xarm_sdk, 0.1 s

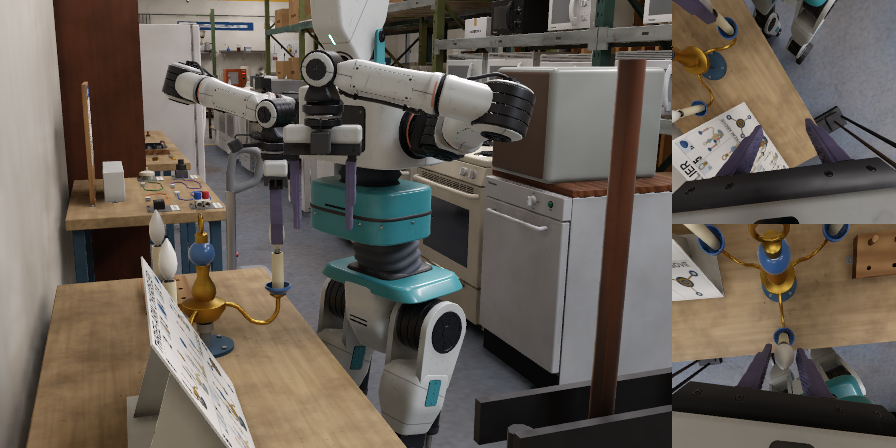R 286 -19 237, 0 0 -100, -58 -81 0, 46. L 380 260 329, 0 0 -100, -71 71 0, 78. Base. Camera 1129 1210 597, -62 -76 -22, -77 63 0
right.set_servo_cartesian([286.1, -19.0, 237.2, 179.8, 0.0, -35.6])
right.set_gripper_position(302)
left.set_servo_cartesian([380.0, 259.7, 328.6, -179.9, 0.0, -135.1])
left.set_gripper_position(517)
base.move(0.0, 0.0, 0.0)

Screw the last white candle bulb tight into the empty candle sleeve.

right.set_servo_cartesian([286.3, -20.0, 237.2, 180.0, 0.2, -7.6])
left.set_servo_cartesian([379.9, 259.5, 328.7, -179.8, 0.0, -135.1])
